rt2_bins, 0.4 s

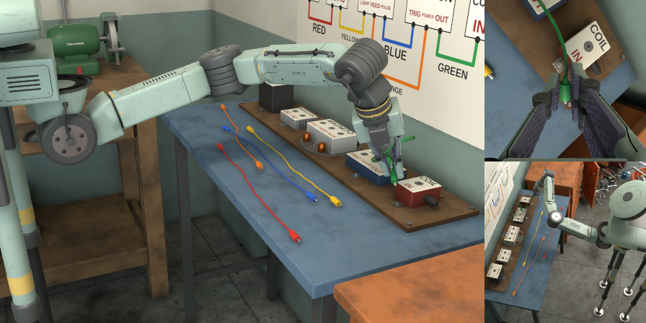R 823 -286 109, 44 12 -89, 78 -54 31, 12. Base. Camera 235 -1085 542, 30 86 -41, 94 -33 -1

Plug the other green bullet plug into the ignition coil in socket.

0 147 130 136 172 101 105 255 128 128 128
